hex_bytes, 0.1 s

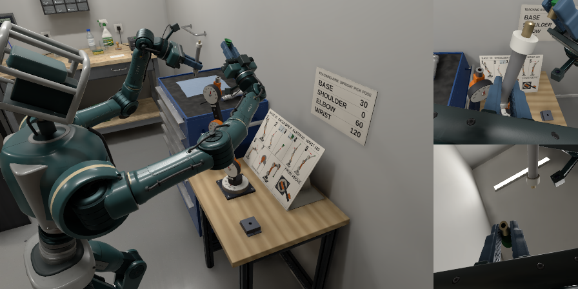R 23 253 1062, -39 -62 68, -81 -13 -58, 16. L -84 328 1102, 82 51 23, 18 16 -97, 14. Base. Camera 904, -3 52 85, 100 5 0

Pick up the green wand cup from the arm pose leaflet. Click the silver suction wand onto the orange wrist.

800800800800800800E2A800800800800800800FFF8298B47BE
